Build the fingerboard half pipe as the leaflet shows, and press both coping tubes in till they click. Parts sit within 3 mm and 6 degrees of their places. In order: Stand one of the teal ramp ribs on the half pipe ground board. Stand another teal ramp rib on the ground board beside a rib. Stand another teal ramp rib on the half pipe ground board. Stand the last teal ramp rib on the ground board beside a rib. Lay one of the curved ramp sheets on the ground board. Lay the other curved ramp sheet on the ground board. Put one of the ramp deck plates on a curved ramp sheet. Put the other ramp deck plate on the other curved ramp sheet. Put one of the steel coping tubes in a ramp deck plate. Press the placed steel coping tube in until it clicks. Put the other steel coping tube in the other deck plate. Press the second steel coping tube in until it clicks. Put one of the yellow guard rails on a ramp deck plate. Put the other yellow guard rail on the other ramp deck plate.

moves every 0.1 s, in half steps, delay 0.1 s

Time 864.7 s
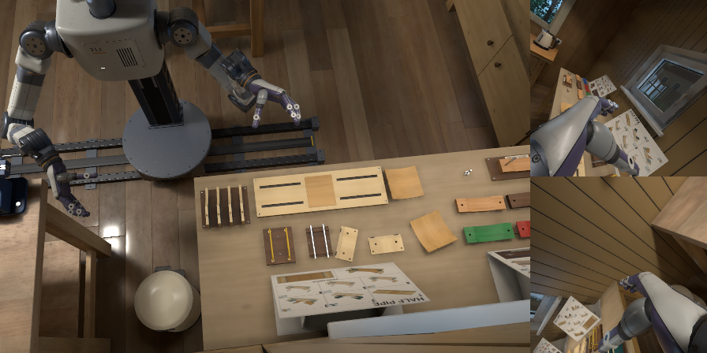C569 R377810361597509475474534410096t515488623i521606624m504606625r487607622l472604602e289851437 L513782406508516402401512494096t515512623i521394624m504394625r487393622l472396602e488859472

hold
R500494500 L500494500
R500480500e500482500 L500480500e501480498
R500462500e500464500 L500464500e500464500
R500452500e500452500 L500452500e500452500
R499454502e500454500 L499454502e500454500
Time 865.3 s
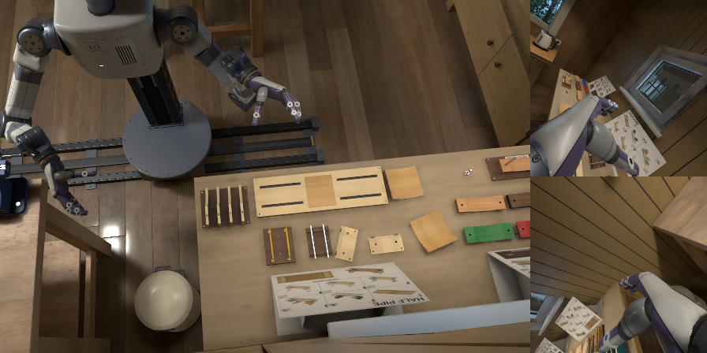C569 R377804361597509475474534410096t515488623i521606624m504606625r487607622l472604602e289848436 L513777406508516402401512494096t515512623i521394624m504394625r487393622l472396602e489855472

R500464500e499458504 L500462500e496460505
R500480500e499474504 L500478500e495478506
hold
R500500500
hold
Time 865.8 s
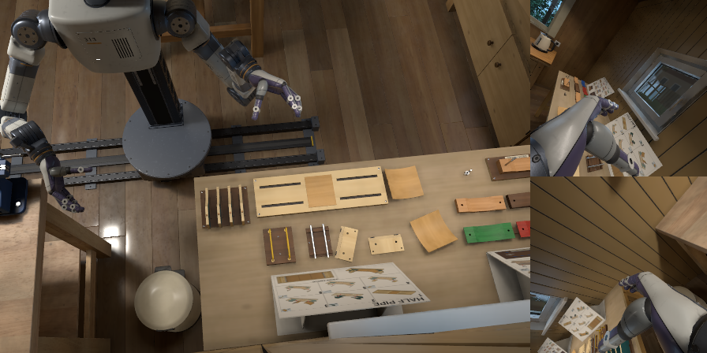C569 R377798361597509475474534410096t515488623i521606624m504606625r487607622l472604602e289840437 L513770406508516402401512494096t515512623i521394624m504394625r487393622l472396602e488847473

hold
hold
B500502501
B500510507
B500524517
B501539527
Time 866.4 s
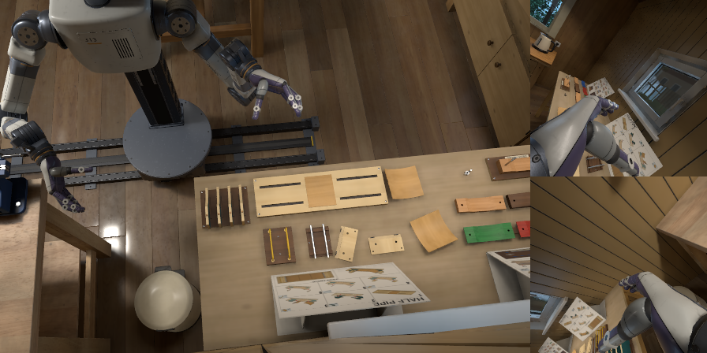C569 R378798361597508476475534409096t515488623i521606624m504606625r487607622l472604602e291840436 L514770407509516402401513493096t515512623i521394624m504394625r487393622l472396602e490847473

B502551535
B503558541
B504561543
B506558542
B508552538
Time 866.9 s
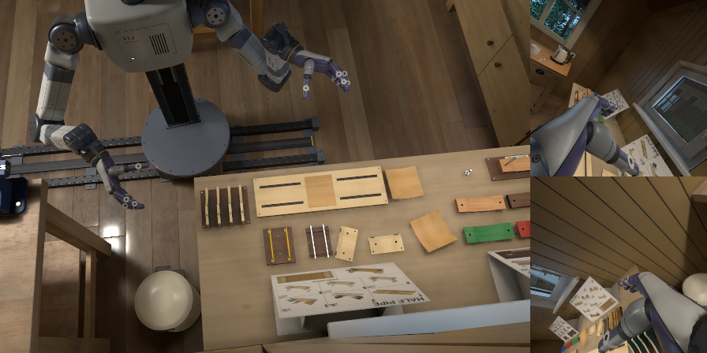C569 R424798364599509489486534407096t515488623i521606624m504606625r487607622l472604602e326840428 L553770427521516404403512481096t515512623i521394624m504394625r487393622l472396602e519847490

B508542531
B506529521
B503514511
hold
hold
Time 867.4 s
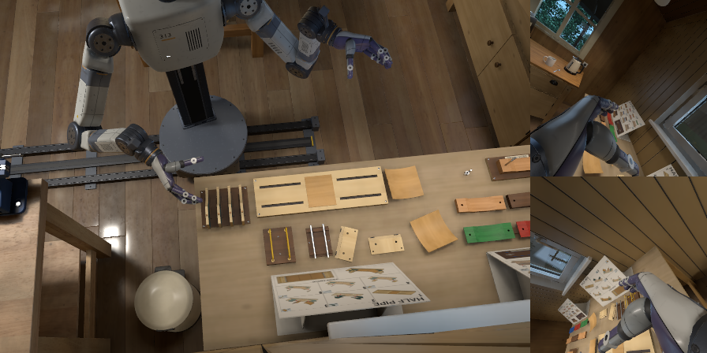C569 R459798368600509498495534406096t515488623i521606624m504606625r487607622l472604602e355840422 L581771444530516406405512471096t515512623i521394624m504394625r487393622l472396602e540847503

hold
hold
hold
hold
hold
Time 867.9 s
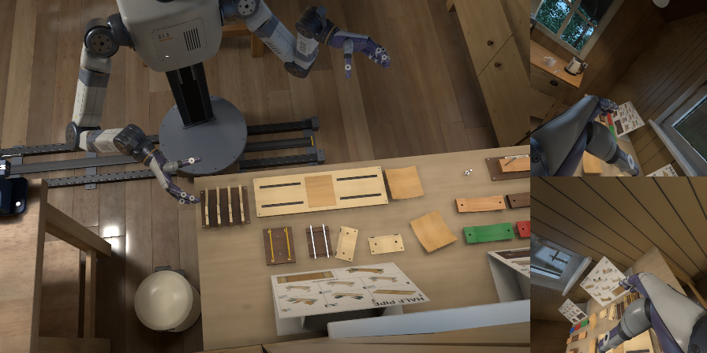C569 R457798368600509498495534406096t515488623i521606624m504606625r487607622l472604602e354840422 L579770444530516406405512471096t515512623i521394624m504394625r487393622l472396602e540847502

hold
hold
hold
R490500497500504500500 L496508492500500503500t500492501i500507501m500508500r500508500l500506503
R476500491500508500500 L488518483502502507500t500489501i500512501m500512500r500512500l500509505
